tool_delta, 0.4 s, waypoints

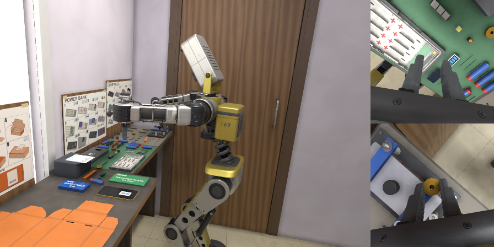R -131 443 1741, 30 91 28, 68 0 -74, 23. L -305 393 1270, 0 100 0, -31 0 95, 27. Base. Camera 515, 2 23 97, 100 -7 0

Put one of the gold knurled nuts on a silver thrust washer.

R500500503500500501510 L500500500500500500500
